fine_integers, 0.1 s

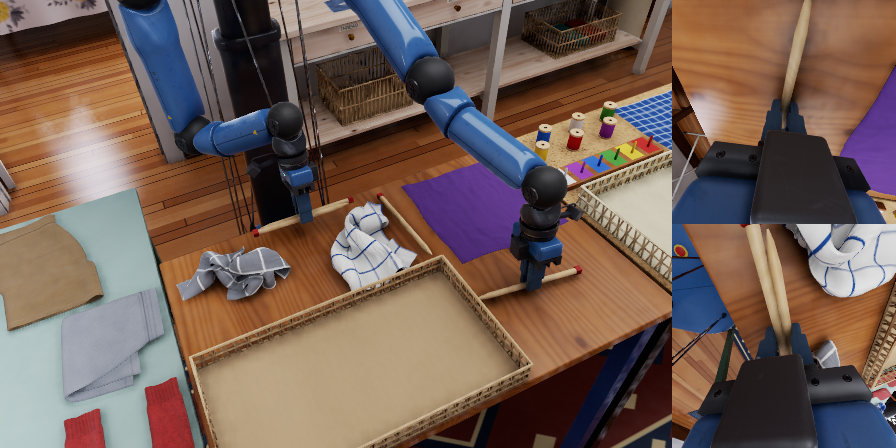R 371 0 57, 26 0 -97, 96 11 26, 23. L 693 383 24, 14 0 -99, -99 2 -14, 11. Base. Camera 1244 -134 872, -70 16 -70, 30 95 -7
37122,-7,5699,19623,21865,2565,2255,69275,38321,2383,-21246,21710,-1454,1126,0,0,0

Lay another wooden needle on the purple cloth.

37098,5,8063,19624,21861,2562,1774,69201,38304,4860,-21237,21702,-1460,783,0,1,1
